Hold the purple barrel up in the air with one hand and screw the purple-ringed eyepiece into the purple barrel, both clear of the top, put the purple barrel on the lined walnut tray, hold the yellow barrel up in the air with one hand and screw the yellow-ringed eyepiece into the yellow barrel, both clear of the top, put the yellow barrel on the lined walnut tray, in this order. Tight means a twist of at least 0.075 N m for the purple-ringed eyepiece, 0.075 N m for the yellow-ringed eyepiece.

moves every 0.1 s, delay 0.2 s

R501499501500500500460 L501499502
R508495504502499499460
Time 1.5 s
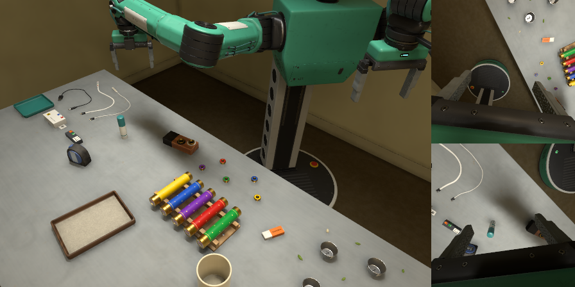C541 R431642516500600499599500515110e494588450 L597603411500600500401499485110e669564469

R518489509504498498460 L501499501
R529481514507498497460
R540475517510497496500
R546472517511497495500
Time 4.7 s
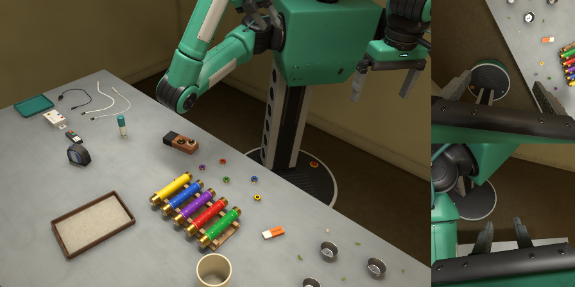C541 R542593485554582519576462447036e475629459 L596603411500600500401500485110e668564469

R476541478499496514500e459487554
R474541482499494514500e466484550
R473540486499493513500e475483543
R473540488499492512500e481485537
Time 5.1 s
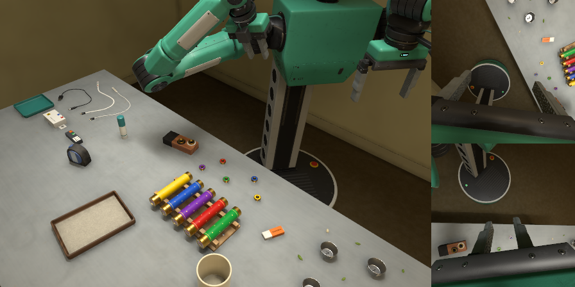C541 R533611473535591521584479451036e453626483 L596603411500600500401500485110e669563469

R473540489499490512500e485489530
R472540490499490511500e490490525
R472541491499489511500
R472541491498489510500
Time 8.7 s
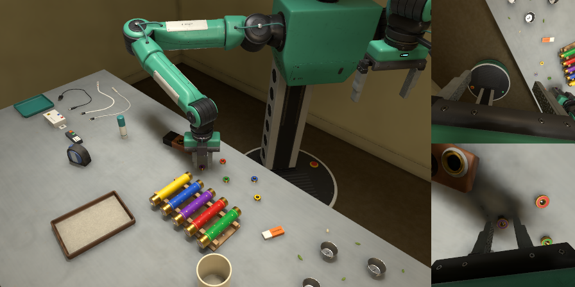C541 R493696448500600500600500501036e439614519 L596603411500600500401500485110e669563468

hold
hold
R501499501500500500464
hold
hold
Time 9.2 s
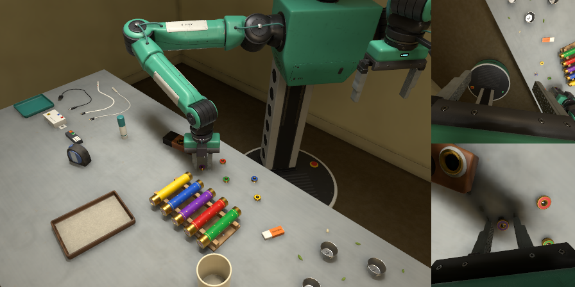C541 R493697448500600500600500501036e439614519 L597603411500600500401500485110e669563468

hold
hold
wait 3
R500494501
R501489501
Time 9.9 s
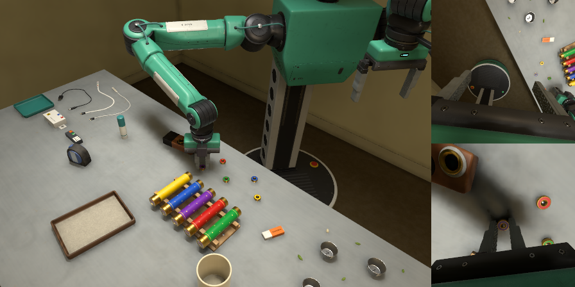C541 R493697448500600500600500501020e439614519 L597603411500600500401500485110e669563468

R505481499
R510475496
R523475489
R536480483
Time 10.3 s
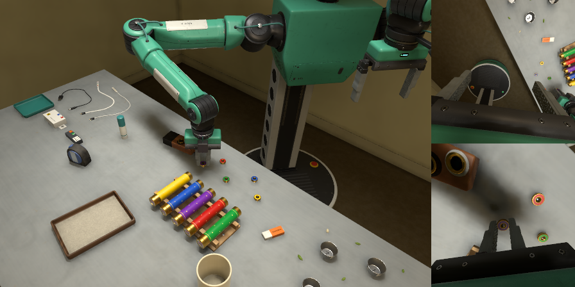C541 R494691447500600500600500501020e439613520 L596603411500600500401500485110e669563468

R544485479e513533455
R547490478e519532450
R548492477499500500500e524534450
R548496478e528532451
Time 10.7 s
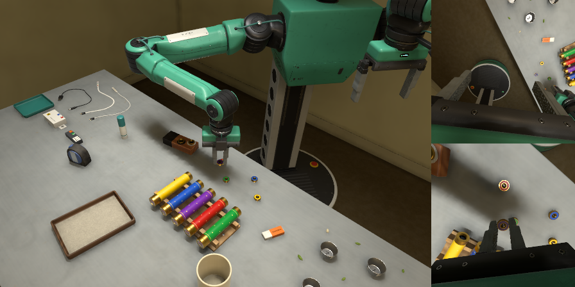C541 R510683439500600500600500502020e442624507 L596603411500600500401500485110e669564468

R548498478
R548498477
R547500478
R545503479
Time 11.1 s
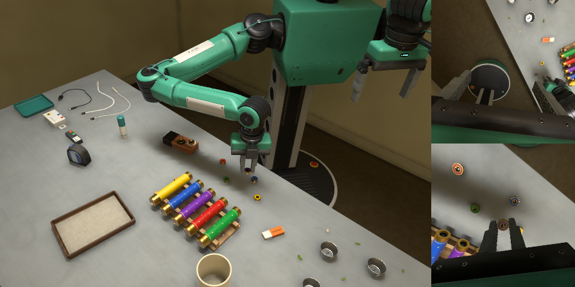C541 R531681429500600500600500502020e454637485 L597603411500600500401500485110e669564469

R542504480
R539505482
R535507484
R531509486
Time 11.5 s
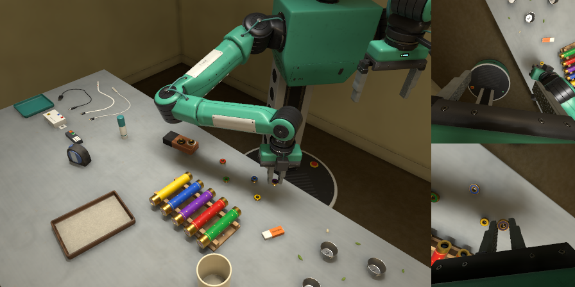C541 R550683419500600501600500502020e470645468 L597603411500600500401500485110e669564469

R526510489
R521512491
R514515494
R507516498
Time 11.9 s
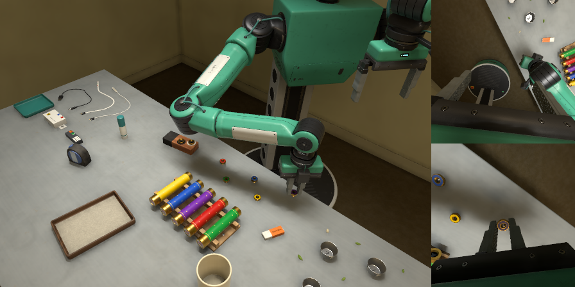C541 R563688413500600501600500502020e482649459 L597603411500600500401500485110e669563469

R502514500
R501511501
R501507501
R501504501
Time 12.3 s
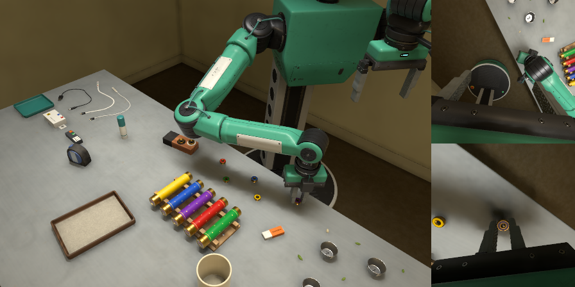C541 R566695411500600500600500502020e486652458 L596603411500600500401500485110e668563469

hold
R500500501500500500516
hold
hold
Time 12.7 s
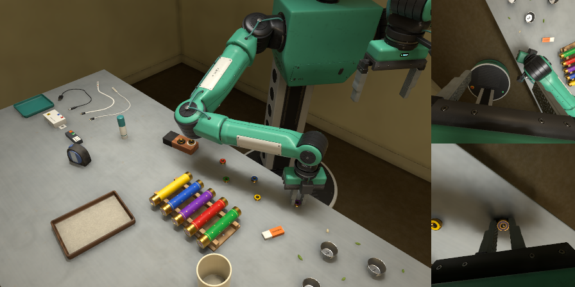C541 R566696411500600500600500502020e486653458 L597603411500600500401500485110e669563469

R501499501
hold
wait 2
R501493501
R501486501 L501500501500500500460
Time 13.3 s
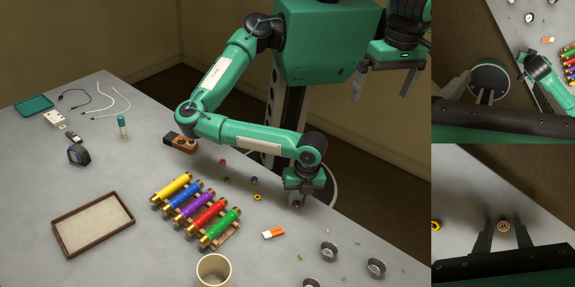C541 R566697411500600500600500502036e486653458 L597603411500600500401500485110e668564469

R500474501 L499504502500500500460
R497464501499502500500 L496510502500499500460
R488458501500506500500e490472496 L491520502500496500460
R477457501500511500504e480464501 L487529502500493500468
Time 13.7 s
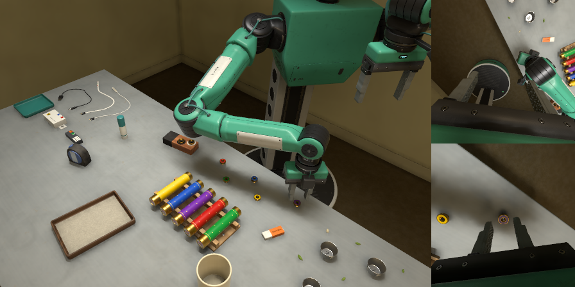C541 R566691411500600500600500502036e486650457 L596604411500600500401500485087e668564468

R465463502500514500500e474471510 L483537501499490500500
R457472502500516500500 L480543501499487500500
R452480502500517500500 L479546502500486500500
R450486502501516500500 L481545501500485501500
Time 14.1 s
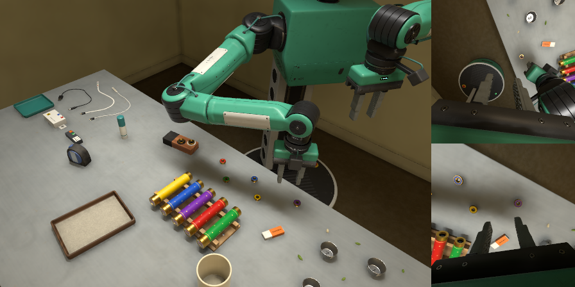C541 R553672412500600499599500484040e477638459 L589619411500600500404500473036e666568466

R449491502501516500500 L481545502500485501500
R448495502500516500500 L481546502500485500500e480520493
R448501502500516501500 L481546501499485500500e478520493
R448505502500516501500 L481545501499485500500e480523493
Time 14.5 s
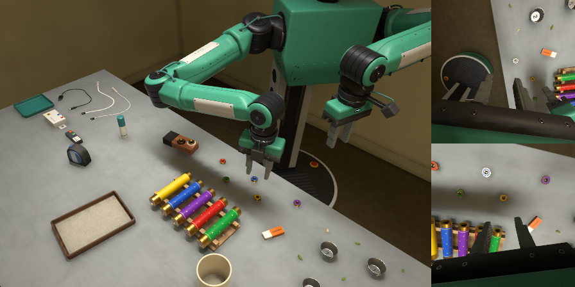C541 R530667412501600500591500459040e463633471 L580640411500600500413500451036e660577461

R451510502500516500500 L483546501500485501500e479525493
R456516502499514500500 L484546501500486501500
R466520502500511501500 L485545501499486500500
R478520501500507501500 L486543502499487500500
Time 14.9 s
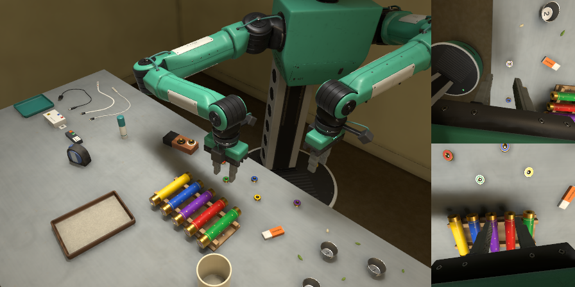C541 R508671412501600500579500438040e453629485 L571661411500600500426500432036e651586459

R489516501500503500500 L491536501500491500500
R497511501500501500500 L495528501500494500500
R500504501 L497519502
L499511501499499501500
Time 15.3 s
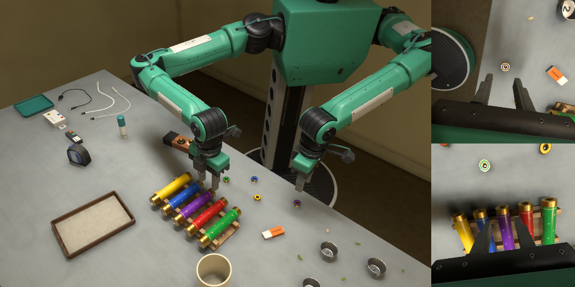C541 R499679413500600501573500431040e449629491 L566679411500600501439501421036e643597457

R501499502 L501504501
hold
L501499501
hold
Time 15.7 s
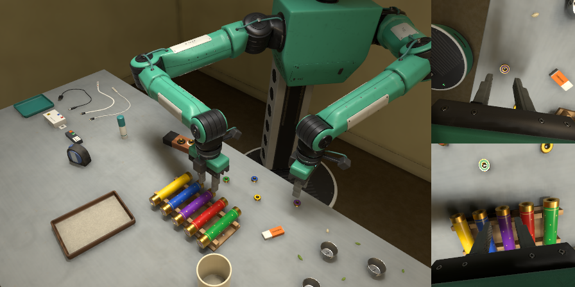C541 R499680413500600500573500431040e449630492 L565684411500600500440500420036e642600457

hold
hold
L501498502
L502497502
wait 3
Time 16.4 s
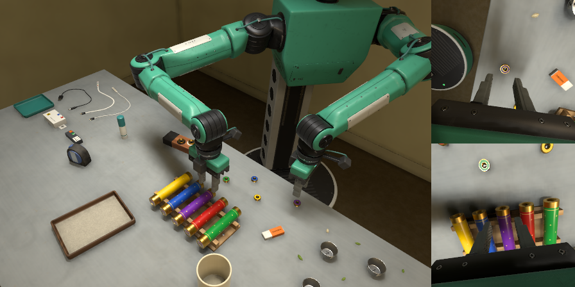C541 R499680413500600500573500431040e449630491 L565684411500600500440500420036e642600457

R501502501 L500503501
R501506501 L500507500
R501512501 L500513499
R501517502 L501517498
R501517502 L501517499
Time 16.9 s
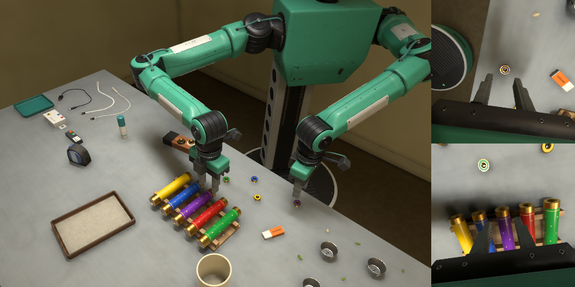C541 R499682413500600500573500431040e449630491 L565686411500600500440500420036e642601457

R501515501 L500515501
R501511501 L500512501e498517499
R500508501 L501510501e500516499
R501506501 L502506501e498511499
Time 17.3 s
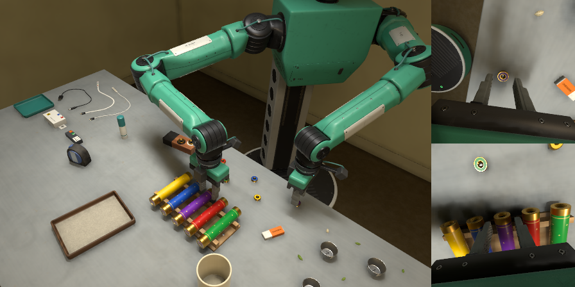C541 R499690413500600501573500431040e449632492 L565693410500600500440500420036e640606456

R501503501 L501503501
hold
hold
R501499501499500500460 L501499502500500500464
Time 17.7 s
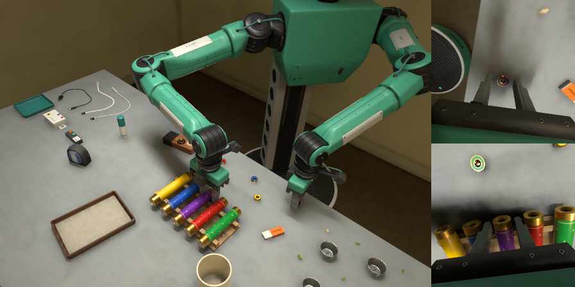C541 R499693413500600500573500431040e449632492 L565697410500600500440500420036e641610456

hold
hold
hold
hold
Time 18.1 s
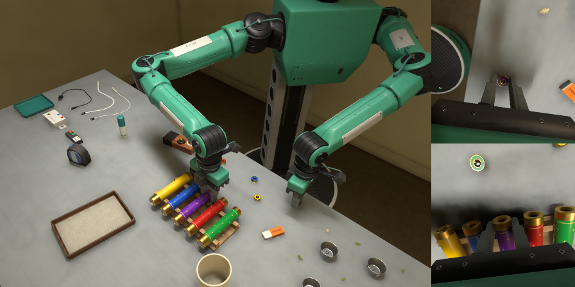C541 R499693413500600500573500431029e449632492 L565697410500600500440500420020e641610456

hold
L500499501
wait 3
R500496501 L501496501
R500492501 L501491501
R501485501 L501484501
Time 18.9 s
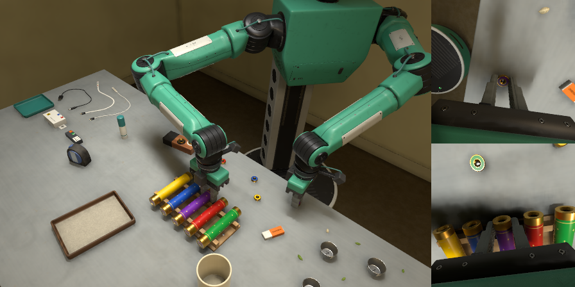C541 R499693413500600500573500431029e449632492 L565697410500600500440500420020e641611456

R502479501500501500500 L501477501
R502474501500503498500 L500472501500497503500
R503471501501505496500 L498470501500493507500
R506471500501508493500 L496471500500490510500
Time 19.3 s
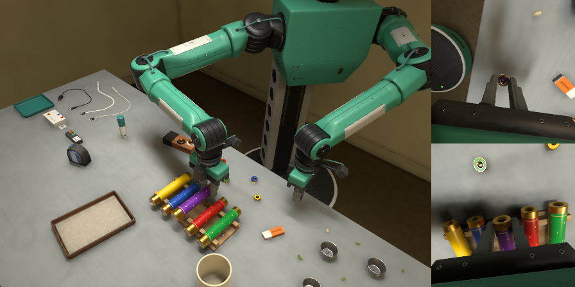C541 R499686413501600500572499430029e449631492 L565689410499600500441500420020e641607456

R509473499501511490500 L494473499501489512500
R511475498502513489500 L493474498501488514500
R513475497503513489500 L492474498502487514500
R516476496503512489500 L491473497503487514500
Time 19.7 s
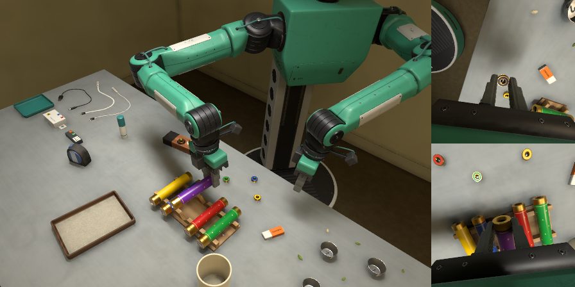C541 R502674412513599501561492421029e448629493 L562677409483599499454492411020e649601455

R518477495503512489500 L490474497503488514500
R520478494504513489500 L490474497503488514500
R521480494505513489500 L490474497504488514500
R522482494505512489500 L489474497505489514500
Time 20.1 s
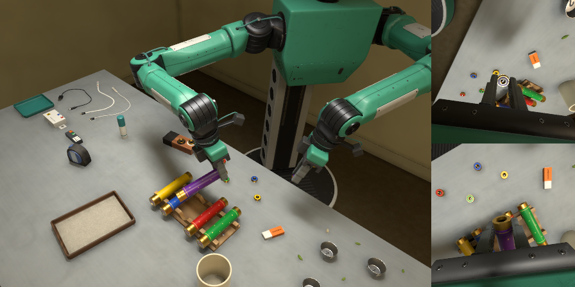C541 R508665410528596502545488412029e449628491 L558667408465594498472488405020e657599455

R522482493505512489500 L488475496505489514500
R523483493506511489500e506502490 L487475497506489514500
R523485494506510489500e507501489 L487475497507490514500e503504500
R521487494506509491500 L487475496507490514500
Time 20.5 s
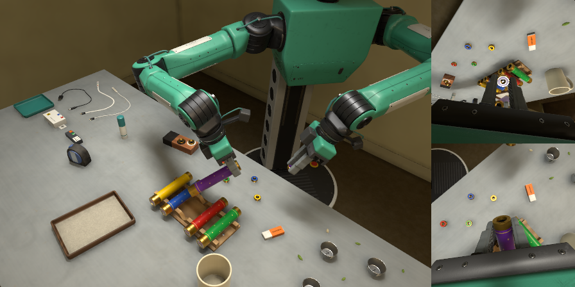C541 R518656406546589503523491403029e452630487 L552655406445583497495493400020e662600455

R518488495505508492500 L486475496507490514500
R516489495504507494500 L486480496507492512500
R515491496503505495500 L486482497506494511500
R512493497 L485486498505495509500
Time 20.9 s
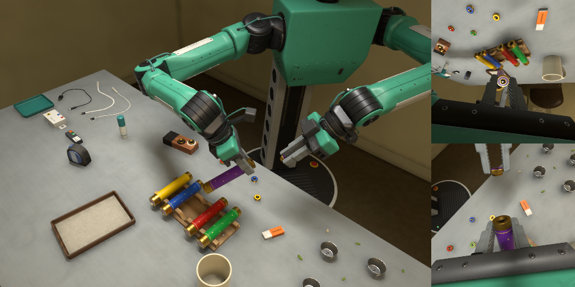C541 R526652403557582504510497401029e454630483 L547645404431572496509503400020e664601455

R507495498500501499500 L486490497504496506500
R504496500 L488495499502498504500
R502498501500500500500 L492499501500499502500
L497500501
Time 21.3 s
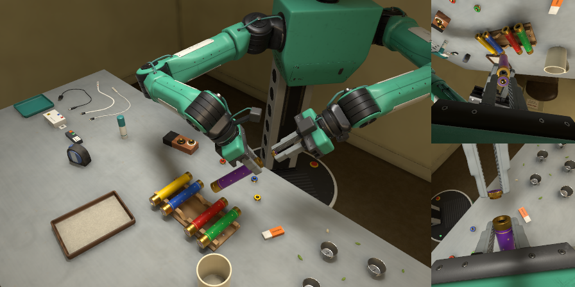C541 R531649401562579503505500400029e456631480 L539639401422562496516514402020e661604454

hold
hold
L500500501500500500505
L497502500
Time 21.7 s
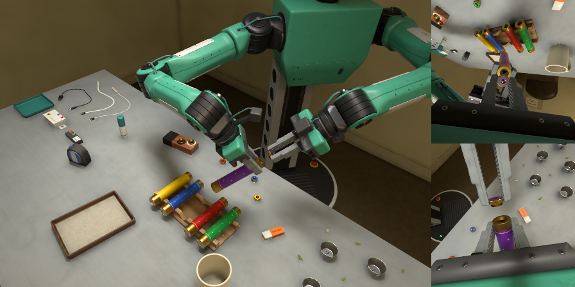C541 R531649401562579503506500400029e456631480 L538640401421562496516514402020e660605454

L495505500
L493506500500500500505
L493505500
L495504501
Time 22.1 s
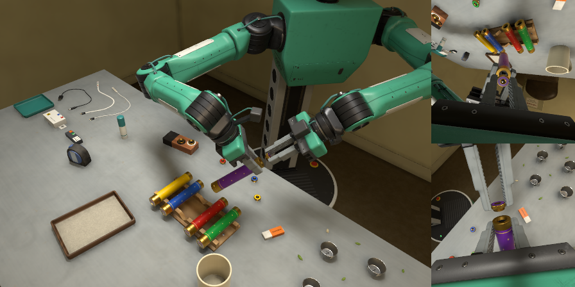C541 R531649401562579503506500400029e456631480 L536642401421562496516514402020e658606454

L496503501
L497501502
L498500502
L500500501497502500500
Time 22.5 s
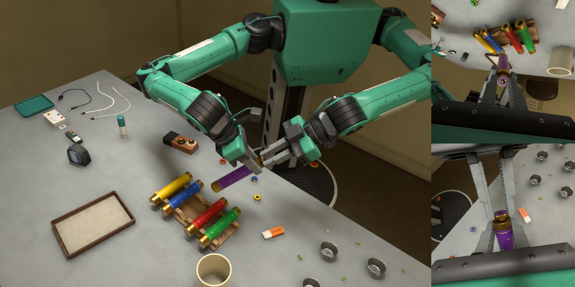C541 R531649401562579503506500400029e456631480 L533644400421562496516514402020e655608454

L500500501483513500500
L500499501467526499500
L501499501460531498500
L500499502459532498500
